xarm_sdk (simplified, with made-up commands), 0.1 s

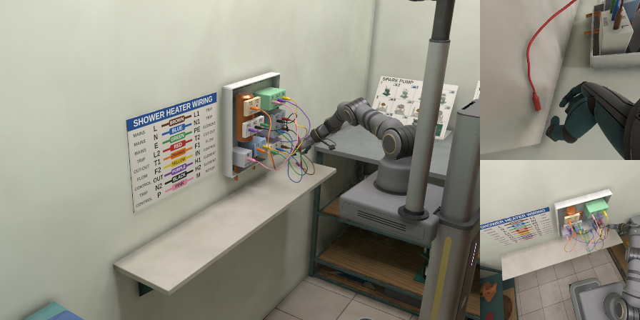R 625 -272 47, 53 -25 -81, 44 90 1, 12, tips 14 22 91, 14 57 91, 5 36 62. Base. Camera -478 1497 835, 59 -72 -37, -77 -63 1
arm.set_servo_cartesian([625.1, -272.1, 47.0, 179.5, 36.0, 153.8])
arm.set_gripper_position(127)
arm.move_thumb(14.2, 21.8, 90.5)
arm.move_index(14.3, 56.5, 91.2)
arm.move_middle(5.1, 36.4, 62.1)
base.move(0.0, 0.0, 0.0)

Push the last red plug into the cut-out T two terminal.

arm.set_servo_cartesian([626.4, -272.3, 42.7, 180.0, 36.1, 154.9])
arm.set_gripper_position(124)
arm.move_thumb(14.2, 21.6, 90.5)
arm.move_index(14.1, 56.5, 91.1)
arm.move_middle(5.1, 36.5, 62.3)
base.move(0.0, -0.1, 0.0)
